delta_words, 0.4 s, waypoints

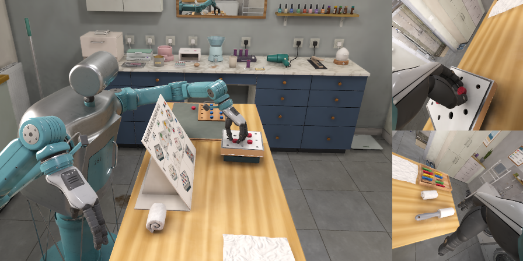R -229 515 574, 0 100 0, 71 0 -71, 96, tips 15 -12 123, 21 106 124, 4 106 125. L 172 669 1286, 0 100 0, -85 0 52, 20, tips 16 -29 124, 23 -65 125, 6 -63 125. Base. Camera 1588, 0 44 90, 100 -1 0

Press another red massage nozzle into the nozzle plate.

R down 1 tipaway 0 L up 6 near 1 ccw 2 close 4t499497501i501504500m500499500 B500500500
